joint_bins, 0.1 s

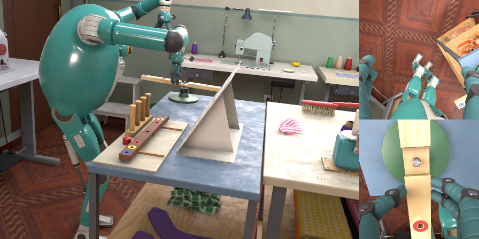R joints 96 39 -69 106 -94 94 13, 419 -27 913, 0 -3 -100, -28 -96 3, 30, tips 0 -25 144, 12 22 146, -12 22 146. L joints 66 90 -17 122 -69 112 2, 353 328 1076, 0 1 -100, 59 -81 -1, 126, tips 0 75 145, 12 -74 147, -12 -74 147. Torso joints 449. Base. Camera 280 -1903 1325, 9 95 -31, 100 -7 7

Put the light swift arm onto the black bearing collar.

128 127 127 129 125 127 129 30 128 128 128 128 128 128 128 128 128 128 128 128 128 128 128 128 255 128 128 128 128 128 128 128 128 128 128 128 128 128
